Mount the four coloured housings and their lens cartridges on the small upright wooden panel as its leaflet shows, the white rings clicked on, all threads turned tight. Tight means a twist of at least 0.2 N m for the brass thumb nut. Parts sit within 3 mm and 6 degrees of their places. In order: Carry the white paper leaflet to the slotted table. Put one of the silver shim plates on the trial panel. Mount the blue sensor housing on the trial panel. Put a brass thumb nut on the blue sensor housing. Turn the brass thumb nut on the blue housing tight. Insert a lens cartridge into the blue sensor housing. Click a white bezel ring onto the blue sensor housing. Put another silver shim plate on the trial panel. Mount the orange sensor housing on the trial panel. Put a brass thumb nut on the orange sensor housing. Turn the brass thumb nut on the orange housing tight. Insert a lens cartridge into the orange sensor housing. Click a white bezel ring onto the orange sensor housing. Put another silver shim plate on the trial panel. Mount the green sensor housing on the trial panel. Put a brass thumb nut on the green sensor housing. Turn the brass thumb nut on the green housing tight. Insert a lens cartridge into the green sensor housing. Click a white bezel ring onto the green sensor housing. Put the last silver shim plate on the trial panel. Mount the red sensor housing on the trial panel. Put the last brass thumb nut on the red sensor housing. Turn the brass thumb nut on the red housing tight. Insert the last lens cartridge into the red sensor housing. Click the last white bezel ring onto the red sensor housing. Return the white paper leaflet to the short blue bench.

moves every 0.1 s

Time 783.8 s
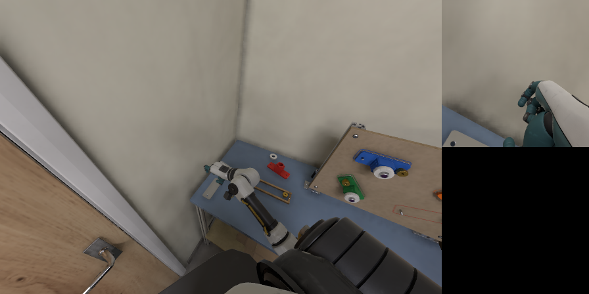C542 R486646364465588531427453550035t516512610i516581611m506544574r490541566l479539559e558627268 E470542

hold
hold
R496502501496498494500
R493506502492497487500
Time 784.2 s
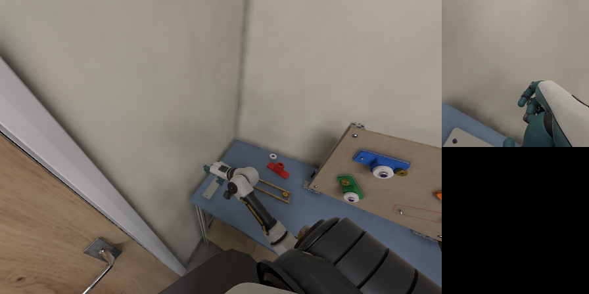C542 R486646364467589530426456550035t516512610i516581611m506544574r490541566l479539559e557627269 E470542

R492508503489496484500
R493509503487496483500
R497508502487496484500
R499508502487497484500
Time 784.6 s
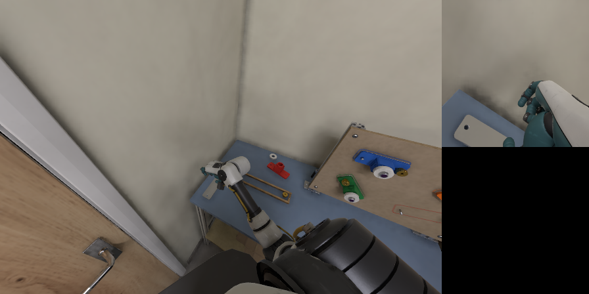C542 R485651364488599511416484551035t516512610i516581611m506544574r490541566l479539559e544628277 E470542

R501512500488498487500
R500515499491499490500
R500512499495499494500
hold
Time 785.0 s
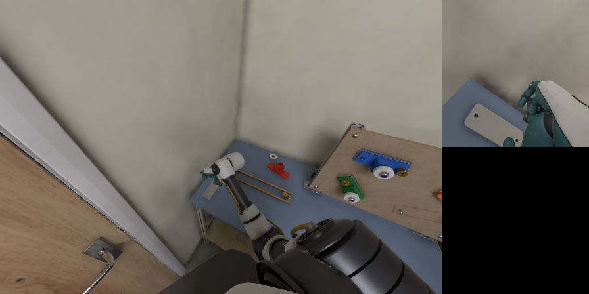C542 R486656364500600500414500551035t516512610i516581611m506544574r490541566l479539559e536627282 E470542

hold
R500498499500500500500
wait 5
R500499498
hold
